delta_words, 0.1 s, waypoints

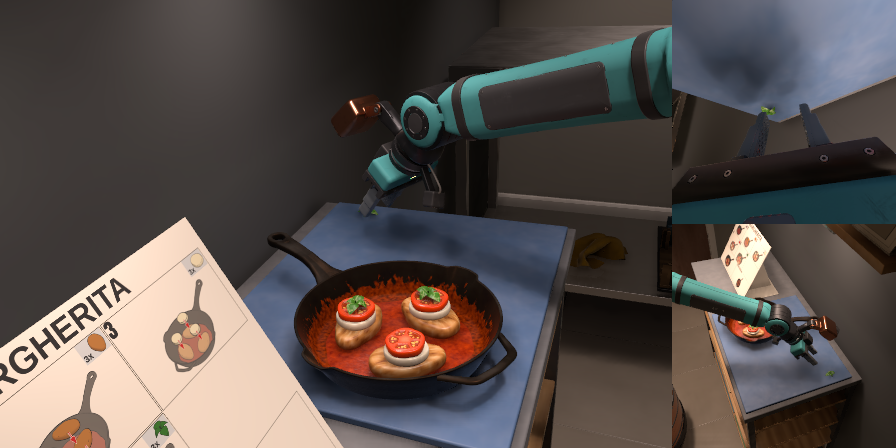R 32 452 987, -40 79 46, -76 0 -65, 42. Camera 518, -4 44 90, 100 8 0

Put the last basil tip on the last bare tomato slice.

R left 10 down 16 away 57 cw 5
